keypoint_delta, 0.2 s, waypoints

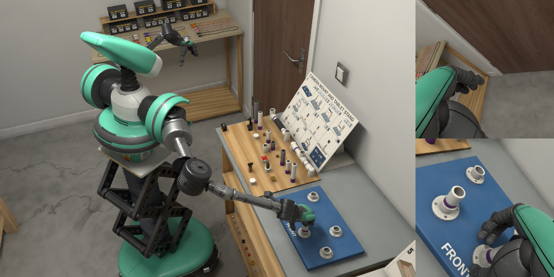R 263 1236 869, 0 100 0, 78 0 62, 36, tips 15 21 124, 23 72 126, 6 73 126, -10 40 65, -22 39 59. L -167 990 1740, 0 100 0, -63 0 -77, 96, tips 15 12 123, 21 -106 124, 4 -106 125, -13 -107 122, -28 -104 102. Base. Camera 1298, -5 66 75, 100 7 0

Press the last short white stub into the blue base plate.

R497521500503500504495500498t500500500i500500500m500500500r500500501l500500500 L500500499499499500499499500 B500500500
